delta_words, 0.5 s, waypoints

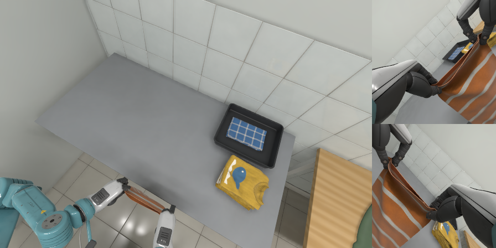R -13 666 7, 9 93 36, 22 -37 90, 0, tips 15 37 125, 21 51 126, 4 49 126. L -169 665 87, 24 93 29, -60 37 -71, 0, tips 16 -39 125, 20 -51 126, 4 -46 125. Base. Camera 1692, 6 88 47, 100 -7 0

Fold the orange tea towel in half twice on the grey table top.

R right 18 down 8 away 36 tipaway 0t502520493i499486495m500494497 L right 18 down 8 away 36 tipaway 0t502479491i499516493m501505496 B500500500
